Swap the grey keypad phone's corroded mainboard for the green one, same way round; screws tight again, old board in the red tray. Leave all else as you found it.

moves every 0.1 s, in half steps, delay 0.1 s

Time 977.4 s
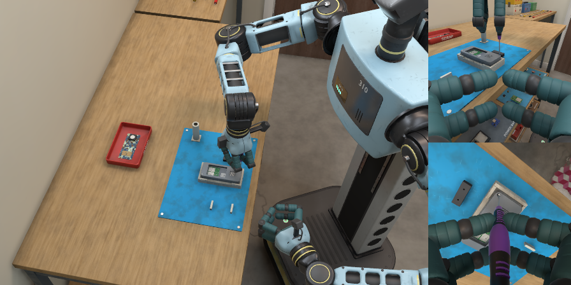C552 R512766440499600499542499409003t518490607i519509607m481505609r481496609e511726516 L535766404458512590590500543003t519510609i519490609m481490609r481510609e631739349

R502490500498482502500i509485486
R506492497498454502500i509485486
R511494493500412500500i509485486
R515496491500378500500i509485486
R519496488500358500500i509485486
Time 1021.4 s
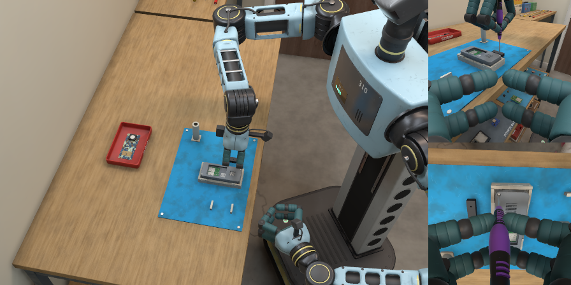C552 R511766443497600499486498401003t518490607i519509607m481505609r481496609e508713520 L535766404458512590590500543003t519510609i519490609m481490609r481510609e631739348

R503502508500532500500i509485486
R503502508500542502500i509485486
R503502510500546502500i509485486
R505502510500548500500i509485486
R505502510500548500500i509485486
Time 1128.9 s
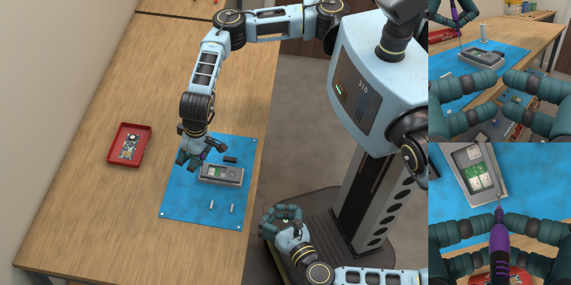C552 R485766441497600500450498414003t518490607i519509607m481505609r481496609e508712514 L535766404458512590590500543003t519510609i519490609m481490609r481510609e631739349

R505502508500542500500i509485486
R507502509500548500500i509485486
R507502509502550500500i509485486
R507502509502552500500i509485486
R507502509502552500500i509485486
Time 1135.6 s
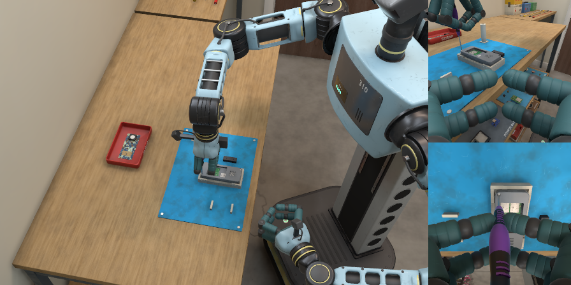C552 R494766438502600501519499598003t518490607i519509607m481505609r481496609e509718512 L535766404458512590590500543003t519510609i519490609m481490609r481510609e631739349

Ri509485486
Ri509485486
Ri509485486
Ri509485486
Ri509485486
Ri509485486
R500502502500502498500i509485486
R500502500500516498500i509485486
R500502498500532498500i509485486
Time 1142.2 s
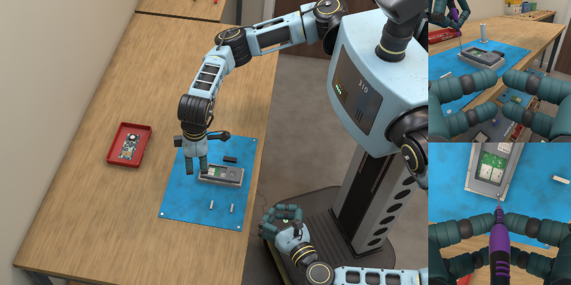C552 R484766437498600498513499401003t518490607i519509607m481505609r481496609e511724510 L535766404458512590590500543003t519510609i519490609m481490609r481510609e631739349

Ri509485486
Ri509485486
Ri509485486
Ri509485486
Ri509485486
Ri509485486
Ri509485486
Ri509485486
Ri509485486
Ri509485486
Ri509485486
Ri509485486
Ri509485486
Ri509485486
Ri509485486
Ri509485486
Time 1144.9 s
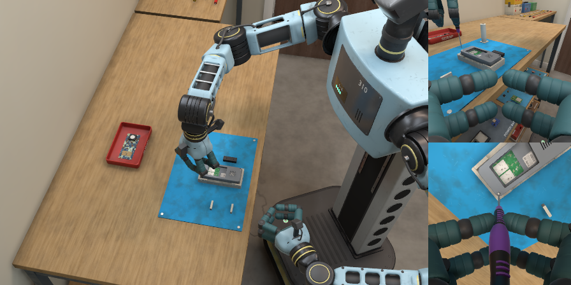C552 R486764434500600497581499442003t518490607i519509607m481505609r481496609e510720508 L534766404458512590590500543003t519510609i519490609m481490609r481510609e631739349

R524496498500348500500i509485486
R524496502500348500500i509485486
R523496508500348500500i509485486e498496504
R521496512498348500500i509485486
R520496518498348500500i509485486
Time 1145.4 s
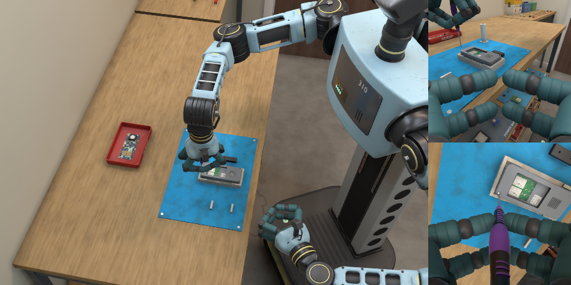C552 R491763434502600498591499542003t518490607i519509607m481505609r481496609e510718509 L534766404458512590590500543003t519510609i519490609m481490609r481510609e632739348

R516498523500348500500i509485486
R512498525500348500500i509485486
R508500525500348500500i509485486
R502498526500348498500i509485486
R496498526500346500500i509485486
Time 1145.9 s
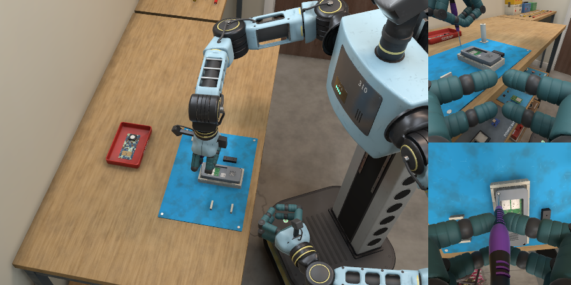C552 R494763438502600501508499600003t518490607i519509607m481505609r481496609e509716513 L534766404458512590590500543003t519510609i519490609m481490609r481510609e632739348

R492498525500346500500i509485486
R488498523500346500500i509485486
R484500520500348498500i509485486
R481500516500348498500i509485486
R479500510500348500500i509485486
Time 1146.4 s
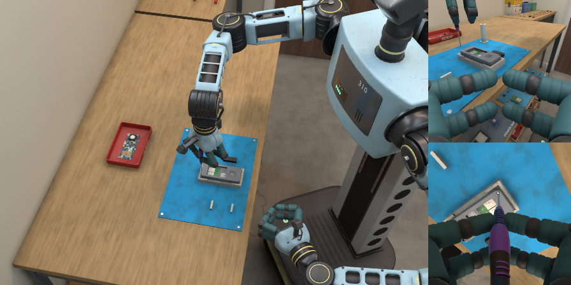C552 R491763442501600503416499555003t518490607i519509607m481505609r481496609e508714516 L534766404458512590590500543003t519510609i519490609m481490609r481510609e632739348

R478498506498348500500i509485486
R478498500498348500500i509485486
R478498496498348500500i509485486
R479498492500346500500i509485486
R483500487500354500500i509485486
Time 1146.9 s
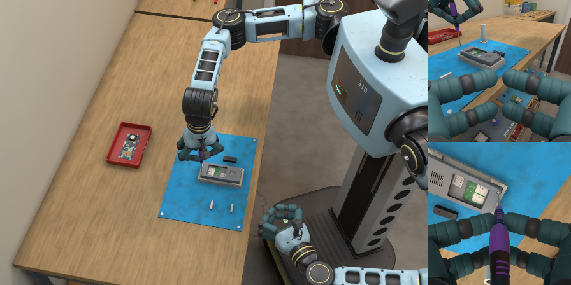C552 R486763442498600502411499454003t518490607i519509607m481505609r481496609e508712515 L534766404458512590590500543003t519510609i519490609m481490609r481510609e632739348

R489498491500394502500i509485486
R495498494498440502500i509485486
Ri509485486
Ri509485486
Ri509485486
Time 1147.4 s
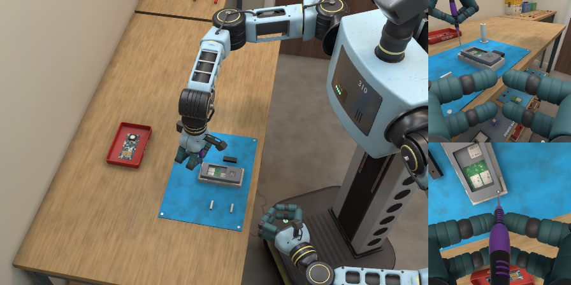C552 R484763441497600500450498413003t518490607i519509607m481505609r481496609e508711514 L534766404458512590590500543003t519510609i519490609m481490609r481510609e632739348

R502500502500500500500i509485486
R502502502i509485486
R504506502i509485486
R504508502i509485486
R504508502i509485486
R502508502i509485486
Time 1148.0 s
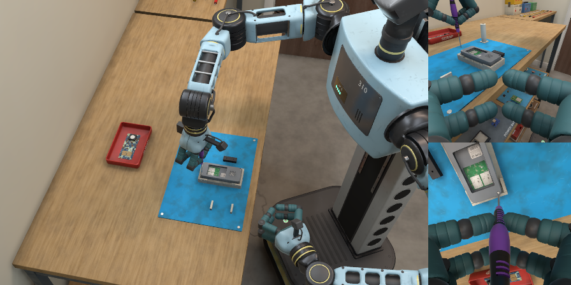C552 R485764441497600500451499413003t518490607i519509607m481505609r481496609e508712514 L534766404458512590590500543003t519510609i519490609m481490609r481510609e632739348

R502506502i509485486
R500506502i509485486
R500506504i509485486
Ri509485486
R502502504i509485486
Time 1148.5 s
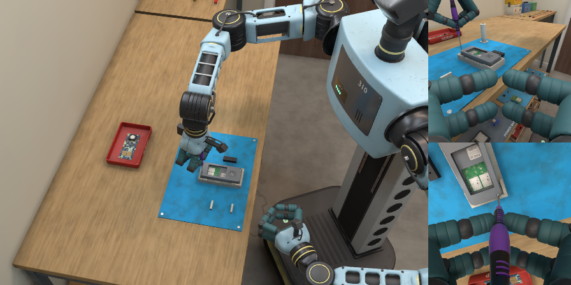C552 R485765440497600500451498413003t518490607i519509607m481505609r481496609e508712514 L534766404458512590590500543003t519510609i519490609m481490609r481510609e632739348

Ri509485486
Ri509485486
Ri509485486
Ri509485486
Ri509485486
Ri509485486
Ri509485486
Ri509485486
Ri509485486
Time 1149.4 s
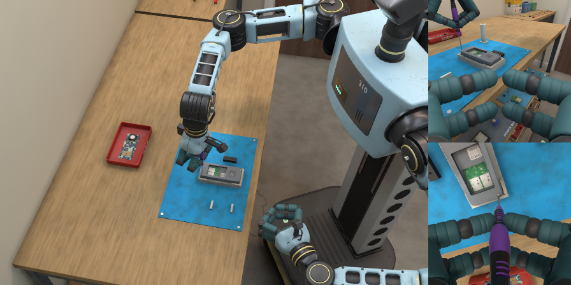C552 R485766441497600500451498413003t518490607i519509607m481505609r481496609e508712514 L534766404458512590590500543003t519510609i519490609m481490609r481510609e631739348

R502502504500508500500i509485486
R503502506500522500500i509485486
R505502508500536500500i509485486
R505502508502546500500i509485486
R507502509502550500500i509485486
R507502507500552500500i509485486
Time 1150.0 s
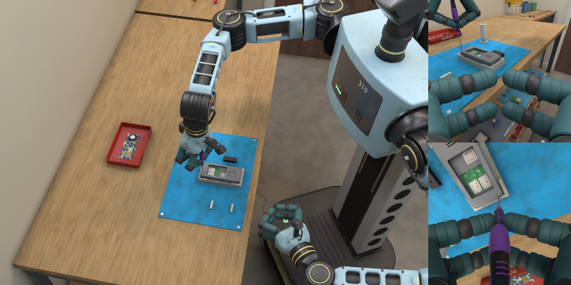C552 R485766441497600501435499424003t518490607i519509607m481505609r481496609e508712515 L535766404458512590590500543003t519510609i519490609m481490609r481510609e631739348

R507502507500552500500i509485486
R507502507500552500500i509485486
R507502507500550500500i509485486
R509502507500550500500i509485486
R509502507500550500500i509485486
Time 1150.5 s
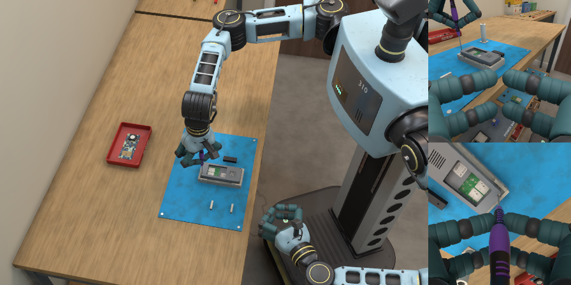C552 R487766442498600502413499451003t518490607i519509607m481505609r481496609e508713516 L535766404458512590590500543003t519510609i519490609m481490609r481510609e631739348

R509502505500552500500i509485486
R509500505500552500500i509485486
R509502505500552500500i509485486
R508502503502550500500i509485486
R510502503502550500500i509485486
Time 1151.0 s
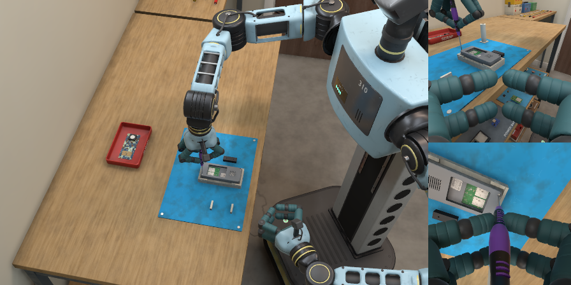C552 R488766443499600502401499484003t518490607i519509607m481505609r481496609e508714516 L534766404458512590590500543003t519510609i519490609m481490609r481510609e631739348

R510502501500550500500i509485486
R510502501500552500500i509485486
R510502501500552500500i509485486
R510502501500552500500i509485486
R508502501500542500500i509485486
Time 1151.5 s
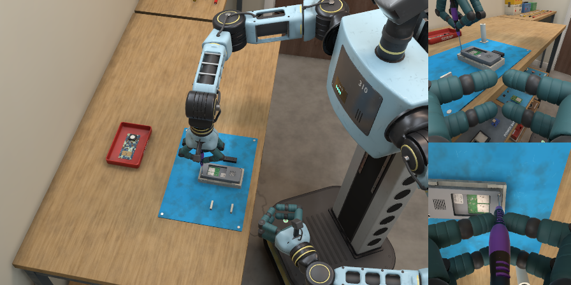C552 R490766443500600503402499520003t518490607i519509607m481505609r481496609e508714516 L535766404458512590590500543003t519510609i519490609m481490609r481510609e631739348

Ri509485486
Ri509485486
R502502502502504500500i509485486
Ri509485486
Ri509485486
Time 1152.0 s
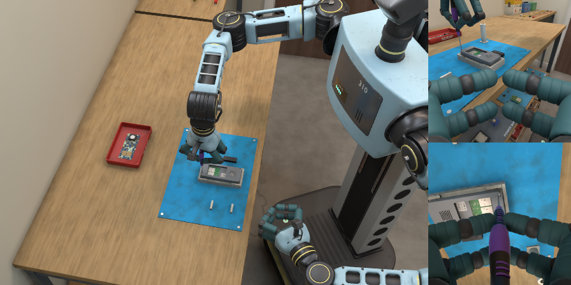C552 R491766443500600503406499534003t518490607i519509607m481505609r481496609e508715516 L535766404458512590590500543003t519510609i519490609m481490609r481510609e631739348

R502502504500504500500i509485486
R504502502500516500500i509485486
R506502501500530500500i509485486
R506502499500542500500i509485486
R508502499500548500500i509485486
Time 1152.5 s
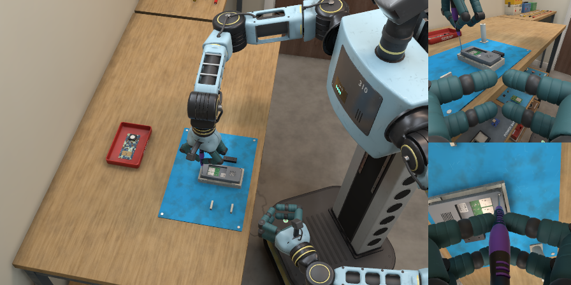C552 R491766443500600503410499543003t518490607i519509607m481505609r481496609e508715516 L535766404458512590590500543003t519510609i519490609m481490609r481510609e631739348

R508502497500550500500i509485486
R508502497500552500500i509485486
R506502497500552500500i509485486e501512492
R506502497500552500500i509485486
R506502495500550498500i509485486
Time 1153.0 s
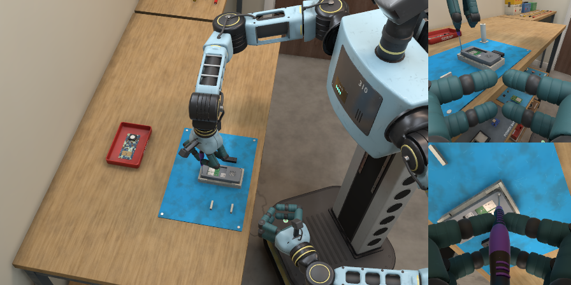C552 R492766442501600503430499571003t518490607i519509607m481505609r481496609e509716515 L535766404458512590590500543003t519510609i519490609m481490609r481510609e631739348

R506502495500550498500i509485486
R506502495500550500500i509485486
R506502495500552500500i509485486
R506502495500552500500i509485486
R503502494500550500500i509485486
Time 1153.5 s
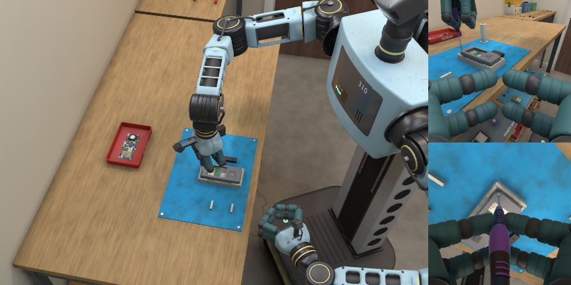C552 R493766440502600502459499591003t518490607i519509607m481505609r481496609e509717514 L535766404458512590590500543003t519510609i519490609m481490609r481510609e632739348

R503502494500550500500i509485486
R503502494500550500500i509485486
R501500494500550500500i509485486
R501500494500550500500i509485486
R501502494500552498500i509485486
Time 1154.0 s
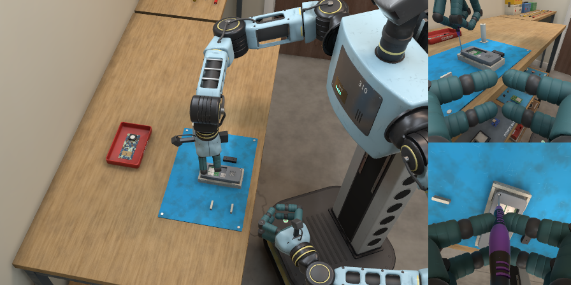C552 R494766439502600501493499600003t518490607i519509607m481505609r481496609e509718513 L535766404458512590590500543003t519510609i519490609m481490609r481510609e631739348

R501502494500548498500i509485486
R502502498500536500500i509485486
R500502500500520500500i509485486
Ri509485486
Ri509485486
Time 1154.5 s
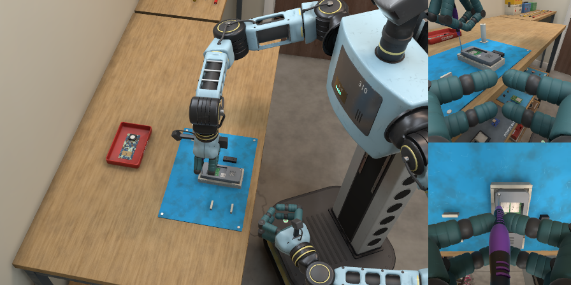C552 R494766438503600501519499598003t518490607i519509607m481505609r481496609e509718512 L535766404458512590590500543003t519510609i519490609m481490609r481510609e632739348

Ri509485486
Ri509485486
R502502502i509485486
Ri509485486
Ri509485486
Ri509485486
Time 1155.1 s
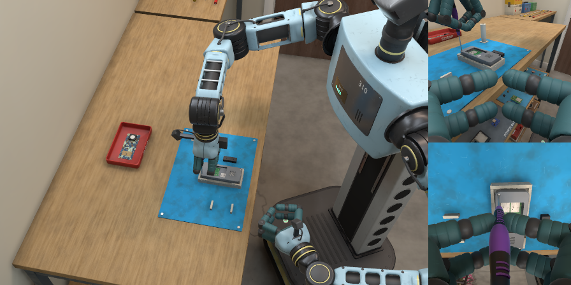C552 R494766438503600501519499598003t518490607i519509607m481505609r481496609e509718512 L535766404458512590590500543003t519510609i519490609m481490609r481510609e631739348

Ri509485486
Ri509485486
R500502500500510500500i509485486
R500502498500526500500i509485486
R500502496500540500500i509485486
R500502496500548500500i509485486
R498502496500550500500i509485486
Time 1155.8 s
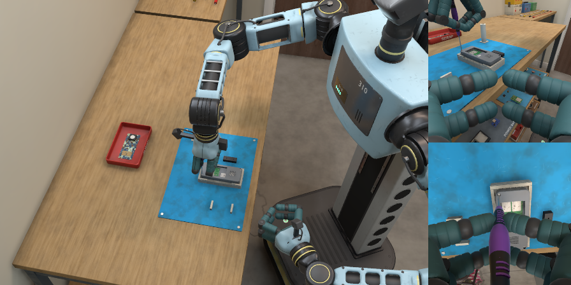C552 R494766437503600500533499594003t518490607i519509607m481505609r481496609e509719511 L535766404458512590590500543003t519510609i519490609m481490609r481510609e632739348

R498502496500550500500i509485486
R495502494498550498500i509485486
R495502494498550500500i509485486
R495500494498550500500i509485486
R496500496500552500500i509485486
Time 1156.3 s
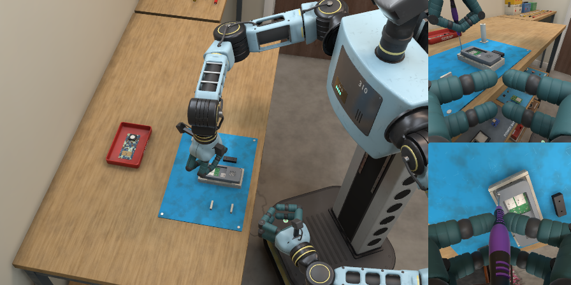C552 R493766435503600499563499578003t518490607i519509607m481505609r481496609e510719510 L535766404458512590590500543003t519510609i519490609m481490609r481510609e631739348

R496502496500552500500i509485486
R494502497500552500500i509485486
R494502499500550500500i509485486
R494502499500550500500i509485486
R494500499498550500500i509485486
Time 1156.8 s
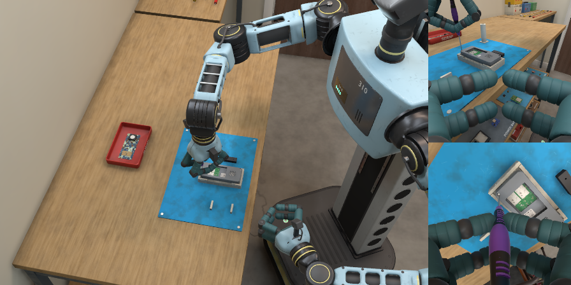C552 R492766434502600499586499551003t518490607i519509607m481505609r481496609e510720509 L535766404458512590590500543003t519510609i519490609m481490609r481510609e632739348

R494500499498550500500i509485486
R492502499498550500500i509485486
R492502501500550500500i509485486
R492502501500550500500i509485486
R494502501500550500500i509485486
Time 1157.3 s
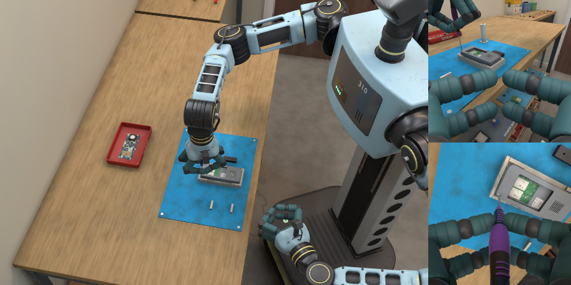C552 R490766434502600498598499518003t518490607i519509607m481505609r481496609e510720508 L535766404458512590590500543003t519510609i519490609m481490609r481510609e632739348

R496502502500540500500i509485486
R498502502i509485486
Ri509485486
Ri509485486
Ri509485486
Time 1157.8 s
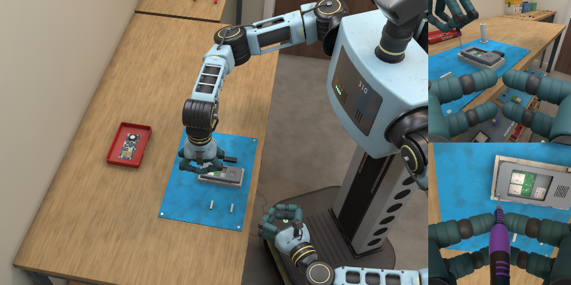C552 R489766434501600498600499497003t518490607i519509607m481505609r481496609e510721508 L535766404458512590590500543003t519510609i519490609m481490609r481510609e632739348

R500502502498500500500i509485486
Ri509485486
Ri509485486
Ri509485486
Ri509485486
Ri509485486
Ri509485486
Ri509485486
Ri509485486
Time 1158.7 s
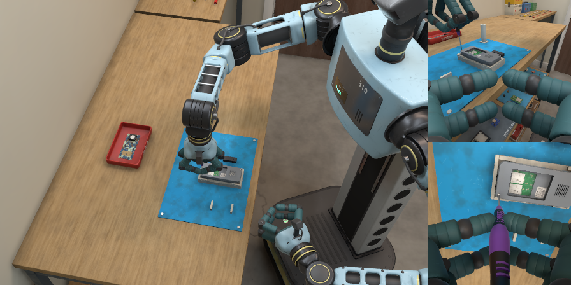C552 R489766434501600497600499497003t518490607i519509607m481505609r481496609e510721508 L535766404458512590590500543003t519510609i519490609m481490609r481510609e631739348

Ri509485486
Ri509485486
Ri509485486
Ri509485486
Ri509485486
Ri509485486
Ri509485486
Ri509485486
R500502502500502500500i509485486
R498502502500516500500i509485486
R496502502500530500500i509485486
R494502505498542500500i509485486
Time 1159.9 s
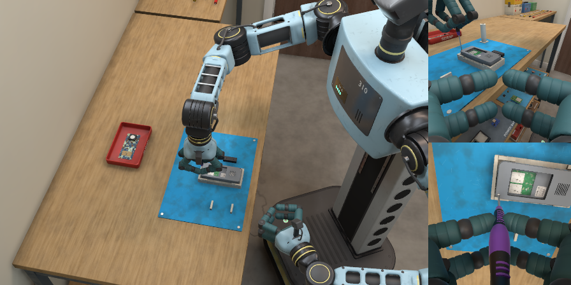C552 R489766434501600498600499490003t518490607i519509607m481505609r481496609e510721508 L535766404458512590590500543003t519510609i519490609m481490609r481510609e631739348

R492502505498548500500i509485486
R492502505498550500500i509485486e504514500
R492500505500552500500i509485486
R492502505500552500500i509485486
R495502507500552500500i509485486
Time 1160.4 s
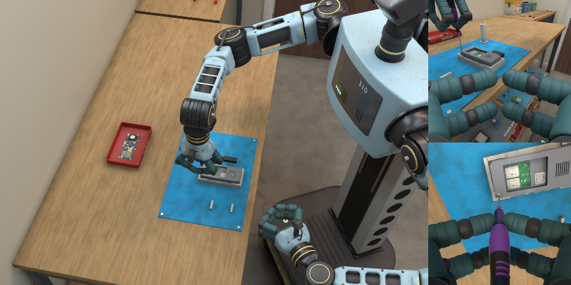C552 R487766434500600497590499457003t518490607i519509607m481505609r481496609e511722508 L534766404458512590590500543003t519510609i519490609m481490609r481510609e631739348

R495502507500550500500i509485486
R495502509500550500500i509485486
R493502509500550502500i509485486
R495502509500552502500i509485486
R495502509500552502500i509485486
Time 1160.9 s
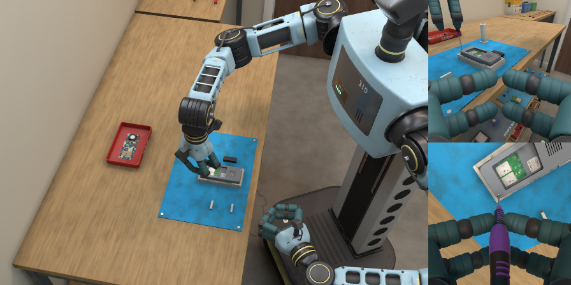C552 R486766435499600498570499429003t518490607i519509607m481505609r481496609e511723508 L535766404458512590590500543003t519510609i519490609m481490609r481510609e631739348

R495502509498550500500i509485486
R495502510498550500500i509485486
R497502510500550500500i509485486
R497502510500550500500i509485486
R499502510500550500500i509485486
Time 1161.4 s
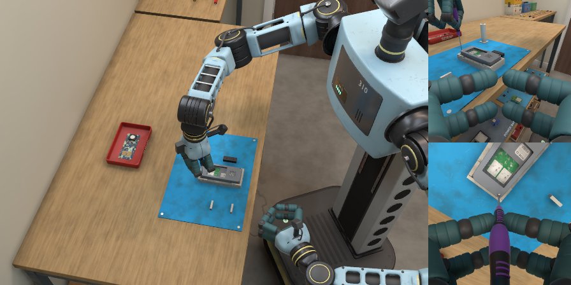C552 R485766436498600498542499409003t518490607i519509607m481505609r481496609e511724509 L535766404458512590590500543003t519510609i519490609m481490609r481510609e631739348

R499502510500552500500i509485486
R499502510500548502500i509485486
R499502508500536502500i509485486
Ri509485486
Ri509485486
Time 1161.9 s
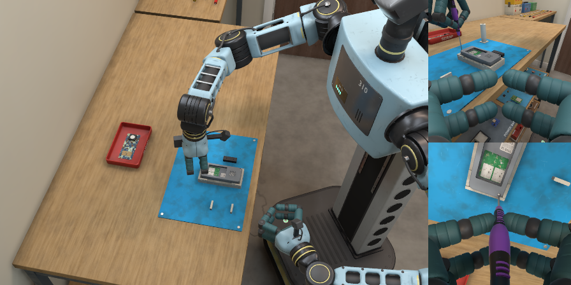C552 R484766438497600499514499401003t518490607i519509607m481505609r481496609e511725509 L535766404458512590590500543003t519510609i519490609m481490609r481510609e631739348

Ri509485486
Ri509485486
Ri509485486
Ri509485486
Ri509485486
Ri509485486
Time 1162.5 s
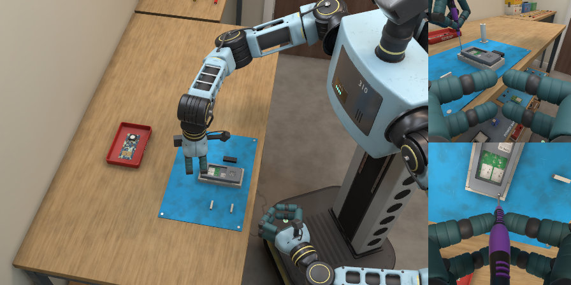C552 R484766438497600499513499401003t518490607i519509607m481505609r481496609e511725509 L535766404458512590590500543003t519510609i519490609m481490609r481510609e631739348

Ri509485486
R502498502i509485486
R502492502i509485486
R502490500500490500500i509485486
R502490498498476500500i509485486
R505492493498442500500i509485486
R509494489500402500500i509485486
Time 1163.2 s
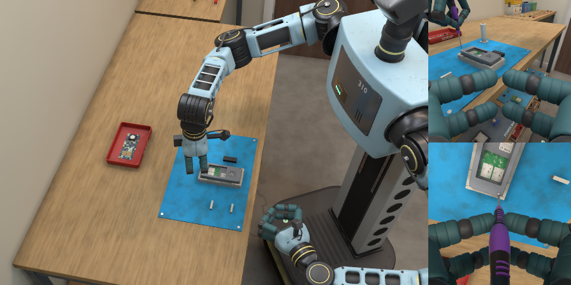C552 R484765437498600498520499402003t518490607i519509607m481505609r481496609e511724509 L534766404458512590590500543003t519510609i519490609m481490609r481510609e632739348

R513494485500370500500i509485486
R517496484500354500500i509485486
R519496488498350500500i509485486
R521496492498348500500i509485486
R524496498500348500500i509485486
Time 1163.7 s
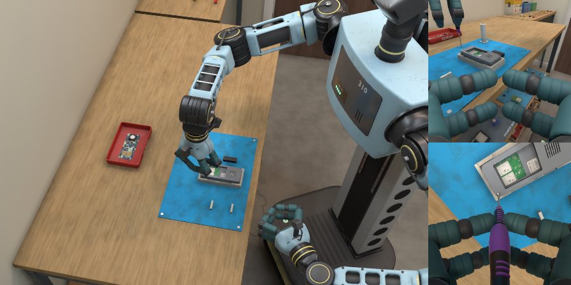C552 R487764434500600497589499455003t518490607i519509607m481505609r481496609e510721508 L534766404458512590590500543003t519510609i519490609m481490609r481510609e632739348

R524496502500348500500i509485486
R525496506500348500500i509485486
R523496512500348498500i509485486
R520496516500348498500i509485486
R516496521500348500500i509485486
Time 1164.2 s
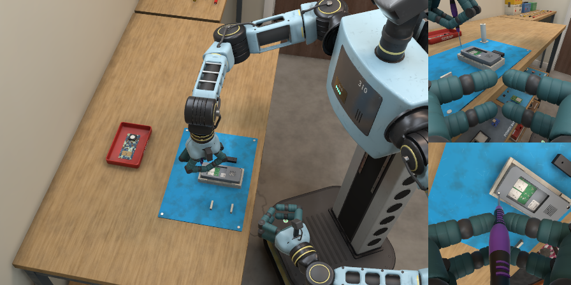C552 R492763435502600499583499556003t518490607i519509607m481505609r481496609e510718509 L534766404458512590590500543003t519510609i519490609m481490609r481510609e632739348

R512498523498348500500i509485486
R510498525498348500500i509485486
R504498526500348498500i509485486
R498498526500348498500i509485486
R494500525500348500500i509485486
